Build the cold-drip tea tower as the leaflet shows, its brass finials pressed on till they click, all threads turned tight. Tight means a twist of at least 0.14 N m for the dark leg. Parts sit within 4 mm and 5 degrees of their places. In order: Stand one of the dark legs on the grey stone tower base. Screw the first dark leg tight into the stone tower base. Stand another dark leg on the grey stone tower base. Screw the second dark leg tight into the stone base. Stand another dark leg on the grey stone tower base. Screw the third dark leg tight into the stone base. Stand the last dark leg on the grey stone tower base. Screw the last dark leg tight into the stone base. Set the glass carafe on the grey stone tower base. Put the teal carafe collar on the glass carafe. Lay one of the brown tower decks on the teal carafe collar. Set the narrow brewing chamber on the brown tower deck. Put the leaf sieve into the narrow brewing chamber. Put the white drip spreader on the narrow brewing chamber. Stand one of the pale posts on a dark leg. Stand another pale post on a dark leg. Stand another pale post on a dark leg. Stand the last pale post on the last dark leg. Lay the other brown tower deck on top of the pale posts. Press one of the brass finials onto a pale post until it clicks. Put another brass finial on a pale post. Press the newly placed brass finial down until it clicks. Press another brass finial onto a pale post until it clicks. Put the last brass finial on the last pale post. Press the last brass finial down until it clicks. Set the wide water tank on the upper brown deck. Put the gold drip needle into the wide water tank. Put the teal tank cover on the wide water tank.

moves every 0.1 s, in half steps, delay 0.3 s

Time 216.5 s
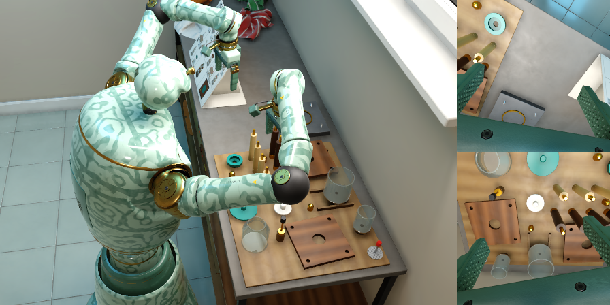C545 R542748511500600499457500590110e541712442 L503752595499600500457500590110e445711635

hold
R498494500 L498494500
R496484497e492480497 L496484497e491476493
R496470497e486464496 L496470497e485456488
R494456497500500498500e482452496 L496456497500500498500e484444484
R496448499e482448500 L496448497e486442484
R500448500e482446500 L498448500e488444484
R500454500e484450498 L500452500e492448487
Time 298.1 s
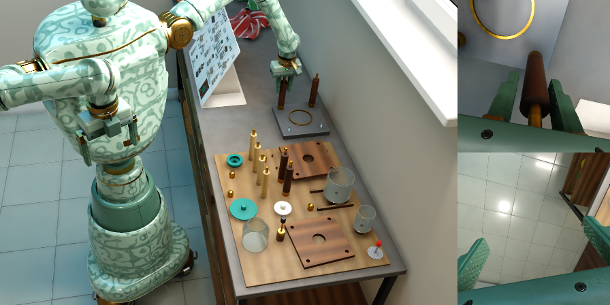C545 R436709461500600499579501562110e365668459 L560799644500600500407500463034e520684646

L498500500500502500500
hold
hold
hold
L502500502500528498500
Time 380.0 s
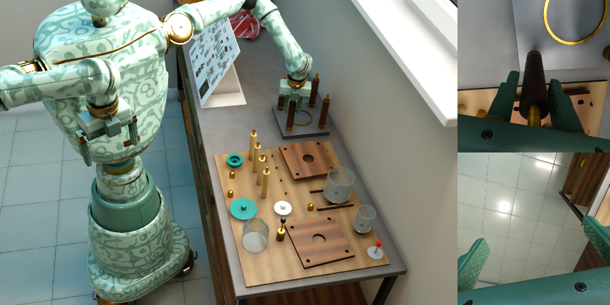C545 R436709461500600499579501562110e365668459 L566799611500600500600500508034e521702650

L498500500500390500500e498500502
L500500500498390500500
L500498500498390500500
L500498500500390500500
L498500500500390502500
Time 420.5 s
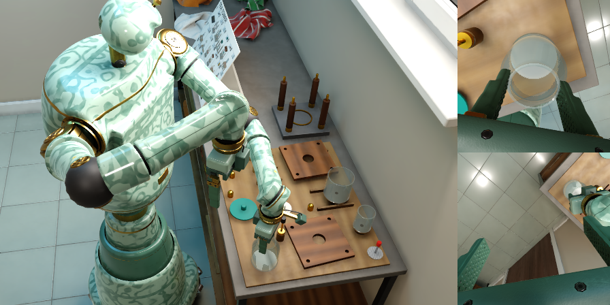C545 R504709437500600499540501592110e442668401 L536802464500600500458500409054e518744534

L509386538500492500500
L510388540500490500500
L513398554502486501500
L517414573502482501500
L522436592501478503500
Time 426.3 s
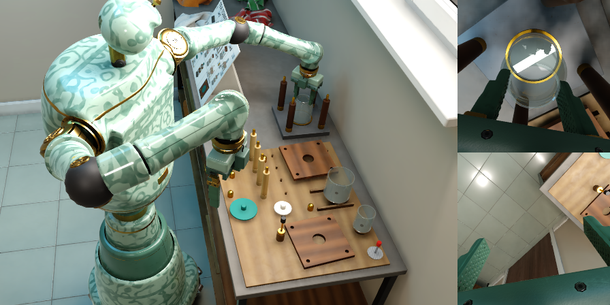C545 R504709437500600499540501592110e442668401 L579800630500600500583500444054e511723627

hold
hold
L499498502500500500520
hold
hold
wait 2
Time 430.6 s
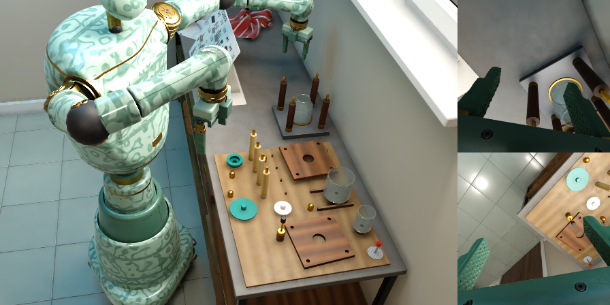C545 R494709481500600499540501592110e432668445 L570775674500600500582500443074e498715676

B486519500
B489514500
B493509500
hold
hold
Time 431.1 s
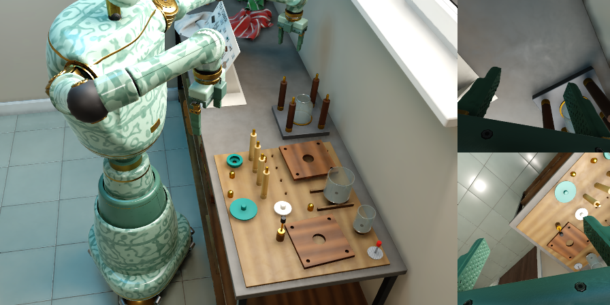C545 R491709495500600499540501592110e430668458 L567775688500600500582500443074e496715689

hold
hold
hold
hold
hold
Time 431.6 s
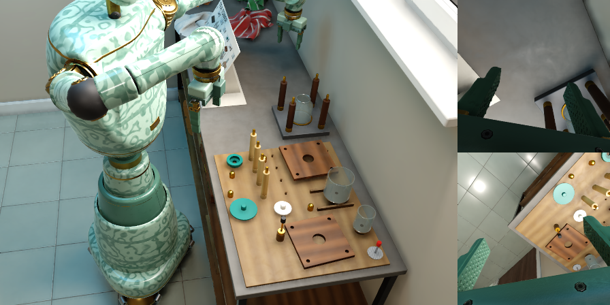C545 R490709496500600499540501592110e429668461 L567775689500600500582500443074e495715691

hold
L493498489
L487496473
L479494447
L474490422
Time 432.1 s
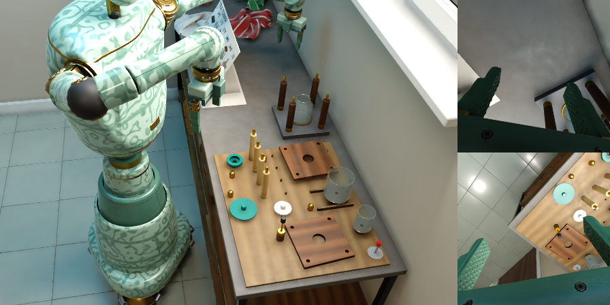C545 R490709496500600499540501592110e429668461 L567775688500600500582500443074e495714692

L476490401
L477490391500500500503
L477490386
L475490386
L470494388
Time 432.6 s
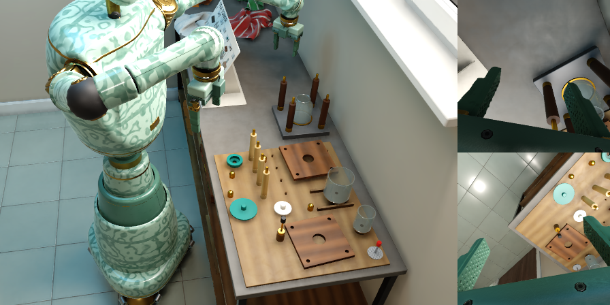C545 R490709496500600499540501592110e429668461 L561773668500600501582500443077e493714693

L466500387497500501504
L463504390
L460508391499502502503
L458510392
L455510393e537510458
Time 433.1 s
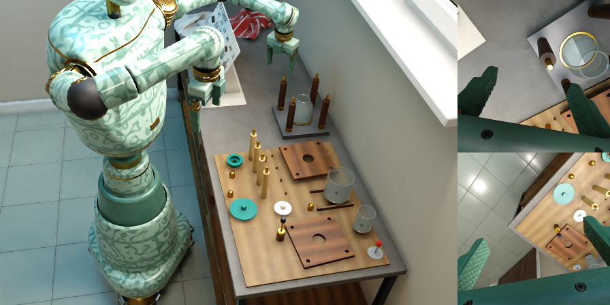C545 R490709496500600499540501592110e429668461 L553773639500600500582500443081e499717688

L452512396498500499500
L449510397
L447512398
L444510400
L441512401
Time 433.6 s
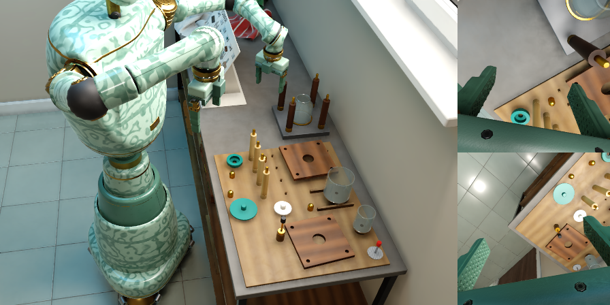C545 R490709496500600499540501592110e429668461 L540776612500600500582500443084e508720676

L439512402
L438512404
L437514406
L434522409
L439534417
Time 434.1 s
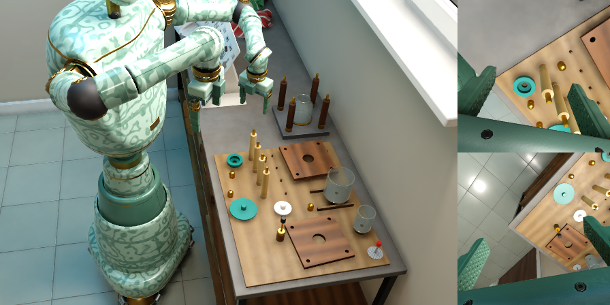C545 R490709496500600499540501592110e429668461 L525779586500600500582500443084e517724658

L456556441
L474574467
L490566488
L498544499
L501520503
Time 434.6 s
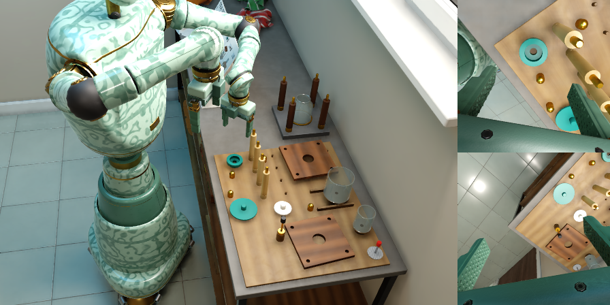C545 R490709496500600499540501592110e429668461 L512791568500600501582500443084e520733640

L499506502
hold
hold
hold
hold
hold
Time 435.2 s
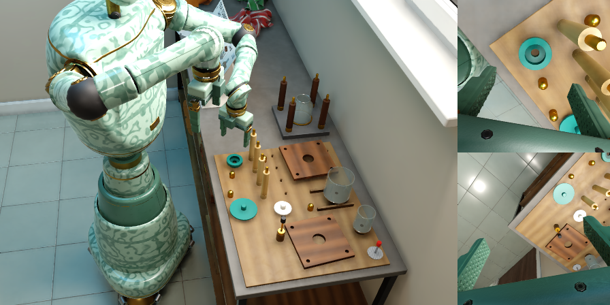C545 R490709496500600499540501592110e429668461 L512797568500600500582500443084e518736640

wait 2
L502512501
L504528501
L504550501
L502566501
L499576502
L499576502e475548497
L500568500
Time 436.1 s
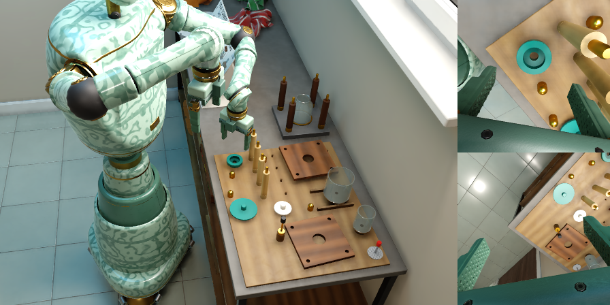C545 R490709496500600499540501592110e429668461 L513804568500600500582500443084e516742640

L498558499
L500544500
L497530501
L499514502
hold
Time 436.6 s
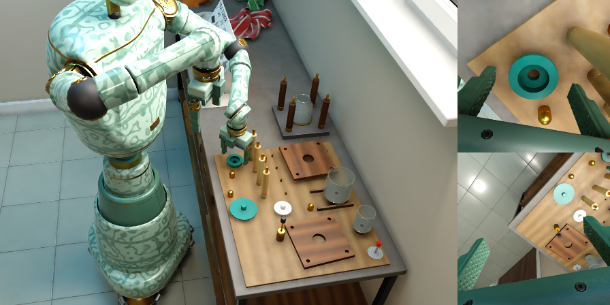C545 R490709496500600499540501592110e429668461 L513822568500600500582500443084e511751639

L500500500
L498500499500500500464
hold
L500498500
hold
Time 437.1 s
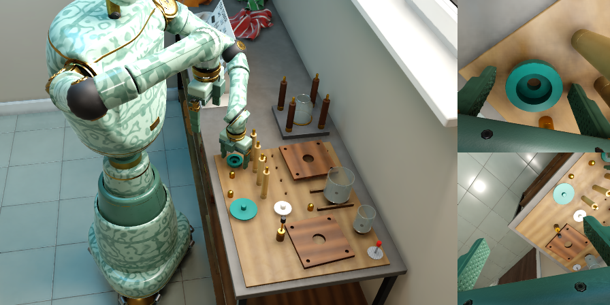C545 R490709496500600499540501592110e429668461 L513825568500600500582500443084e510752638

hold
hold
L500486500
L500468500
L500440500
L497416501
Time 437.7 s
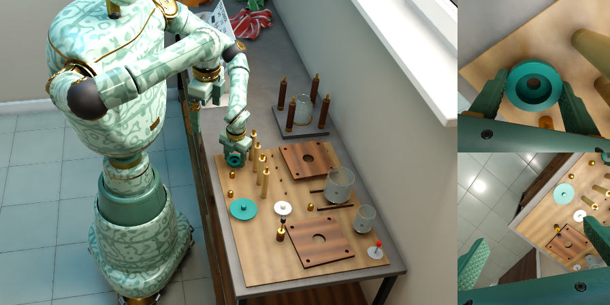C545 R490709496500600499540501592110e429668461 L513824568500600500582500443057e510752638

L499396502
L501386503
L506384507502498501500
L512384513502494501500
L520388520501490503500
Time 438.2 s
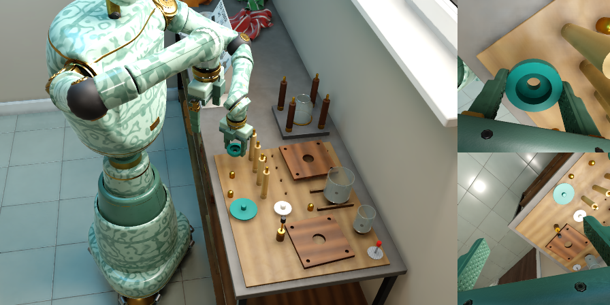C545 R490709496500600499540501592110e429668461 L513805568500600499582499443057e517740641

L529396530499486502500
L550418549500476500500
L567442566502468501500
L578464577502464501500
L584474579500462500500
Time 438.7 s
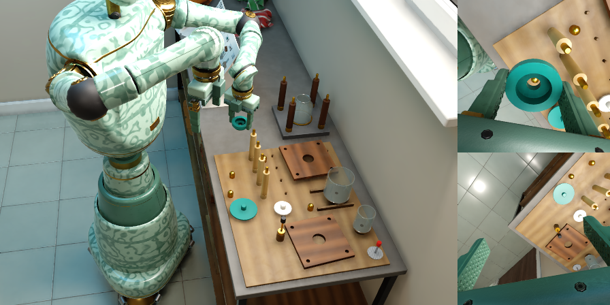C545 R490709496500600499540501592110e429668461 L518777573500600499586499450057e521722648

L585480579500462500500
L584480579500462500500
L583480581501462498500
L583482581501462498500
L581488580500462500500
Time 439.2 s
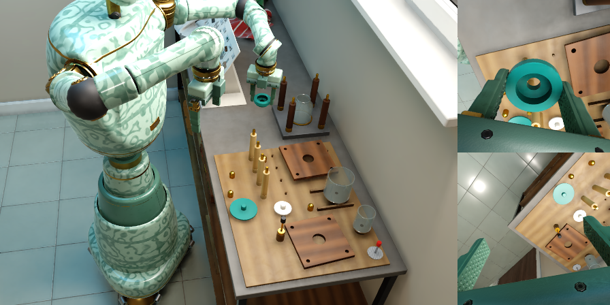C545 R490709496500600499540501592110e429668461 L539769593499600500598501480057e517716663

L583492581500462500500
L584504579501462498500
L580518575501462498500
L573546568501466498500
L560570557501472498500
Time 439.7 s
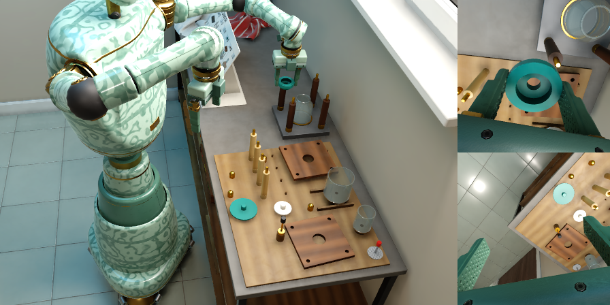C545 R490709496500600499540501592110e429668461 L559766611499600499599501511057e514714668

L546584543501480496500
L534584530501486496500
L521566519501492498500
L510542508501496498500
L501520503
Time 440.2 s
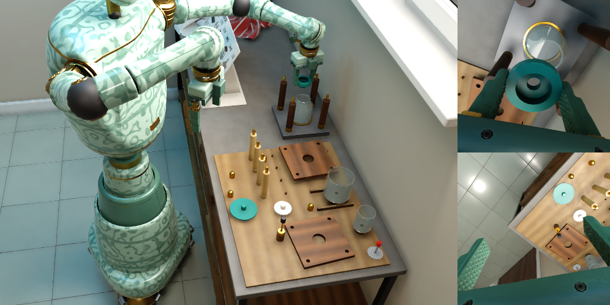C545 R490709496500600499540501592110e429668461 L577781629499600499592501539057e515721664

hold
L498500499500500500500
hold
hold
hold
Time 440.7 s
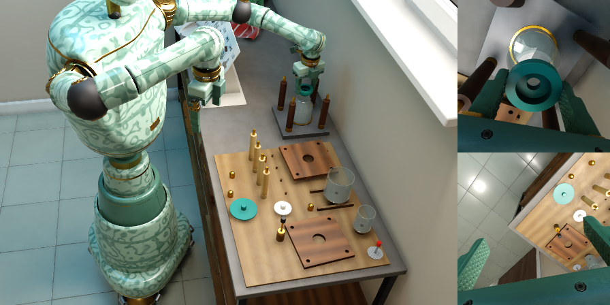C545 R490709496500600499540501592110e429668461 L579789630500600500591500542057e515724663

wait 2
L500502500
L500506500
L500508500
L498508499
L498510499
L497512501
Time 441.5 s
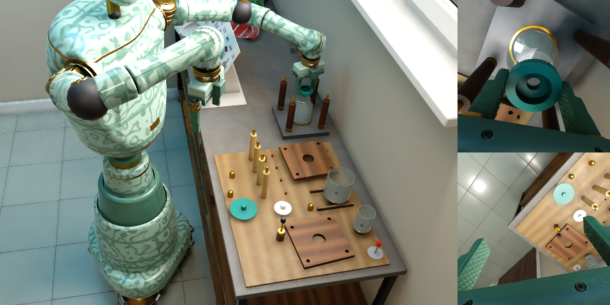C545 R490709496500600499540501592110e429668461 L579790630500600500591500542057e515724663

L499512502
L499510502
L498510499501500498500
L498510499
L500510500
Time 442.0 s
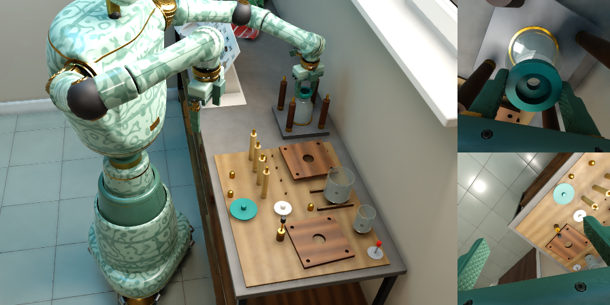C545 R490709496500600499540501592110e429668461 L579793631500600500591500542057e515726662

L500508500
L499508502
L499508502
L498510499
L498508499
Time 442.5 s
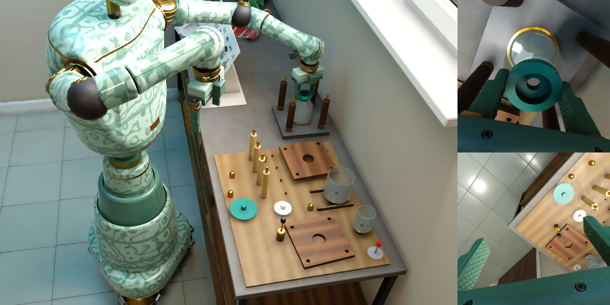C545 R490709496500600499540501592110e429668461 L579796630501600500591499542057e515727662

L498508499
L500506500
L500506500
L500498500
hold
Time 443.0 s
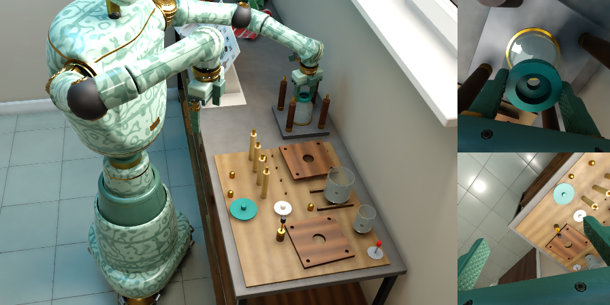C545 R490709496500600499540501592110e429668461 L579798630501600500591499542057e515728661

hold
hold
hold
hold
L499500502500500500519
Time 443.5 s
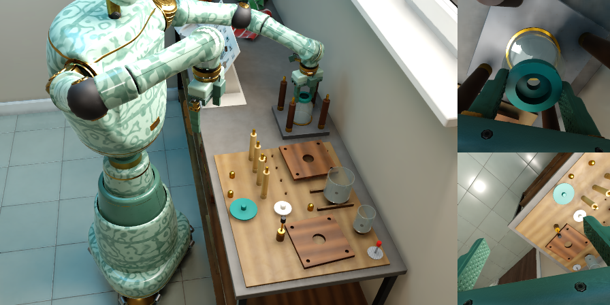C545 R490709496500600499540501592110e429668461 L579798630501600500591499542057e515728661

hold
hold
hold
hold
hold
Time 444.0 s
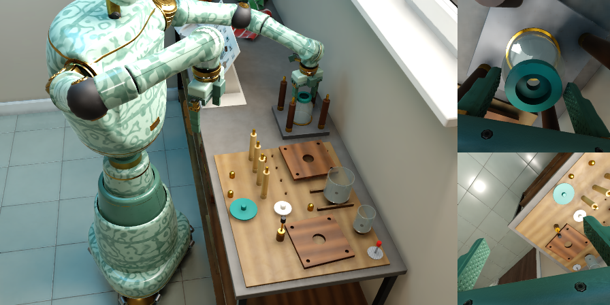C545 R490709496500600499540501592110e429668461 L579798631501600500591499542076e515728661

L500490500
L500480500
L498464499
L498454499
L497460501
L500472500
L500486500
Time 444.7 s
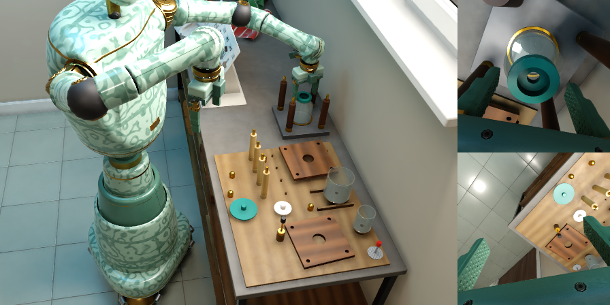C545 R490709496500600499540501592110e429668461 L579792631501600500591499542076e515725663

hold
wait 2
R498502499
R500508500e500506500 L497498501e500502504
R500514500e503514499 Le502506507
R500518500e503520499 L500498500e501512509
